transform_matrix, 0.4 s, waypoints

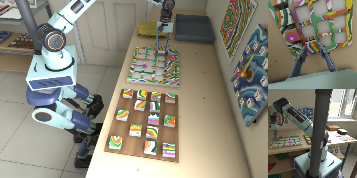R 637 149 56, 0 0 -100, -94 34 0, 47. Camera 270 -843 712, 13 70 -70, 98 -18 -1
matrix: -0.339 -0.941 -0.004 0.637 -0.941 0.339 0.001 0.149 0.001 0.004 -1.000 0.056; gripper: 0.047

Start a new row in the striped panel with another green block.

matrix: -0.340 -0.941 -0.006 0.637 -0.941 0.340 -0.001 0.150 0.003 0.005 -1.000 0.041; gripper: 0.057
